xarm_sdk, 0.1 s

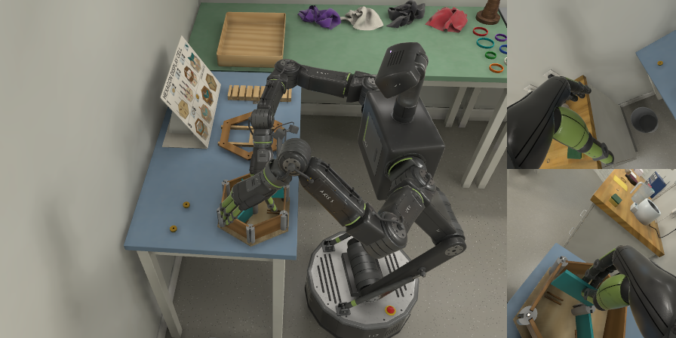R 444 38 1016, -4 5 -100, 17 99 4, 2, tips 15 38 124, 24 55 126, 6 55 125, -10 43 56, -21 42 51. L 523 341 1286, -1 0 -100, -100 0 1, 96, tips 15 12 123, 21 -106 124, 4 -106 125, -13 -107 122, -28 -104 102. Base. Camera 549 1027 2207, -4 -67 -75, -100 9 -3
right.set_servo_cartesian([444.1, 37.9, 1016.4, 177.8, -2.9, 170.6])
right.set_gripper_position(18)
right.move_thumb(15.2, 37.8, 124.4)
right.move_index(23.7, 54.9, 125.7)
right.move_middle(5.6, 54.6, 125.4)
right.move_ring(-9.9, 42.8, 56.3)
right.move_little(-21.3, 41.5, 51.5)
left.set_servo_cartesian([523.4, 341.3, 1286.3, 179.2, 0.1, -90.0])
left.set_gripper_position(850)
left.move_thumb(15.1, 12.0, 123.1)
left.move_index(21.1, -105.7, 124.2)
left.move_middle(4.0, -106.2, 125.3)
left.move_ring(-12.5, -106.9, 121.5)
left.move_little(-28.1, -104.4, 102.2)
base.move(0.0, 0.0, 0.0)

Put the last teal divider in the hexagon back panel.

right.set_servo_cartesian([443.3, 38.1, 1012.8, 177.4, -2.7, 171.0])
right.set_gripper_position(0)
right.move_thumb(16.1, 46.2, 121.4)
right.move_index(22.9, 49.9, 123.4)
right.move_middle(5.4, 50.1, 123.4)
right.move_ring(-10.0, 42.9, 56.0)
right.move_little(-21.1, 40.7, 51.5)
left.set_servo_cartesian([523.3, 341.4, 1286.3, 179.2, 0.1, -90.0])
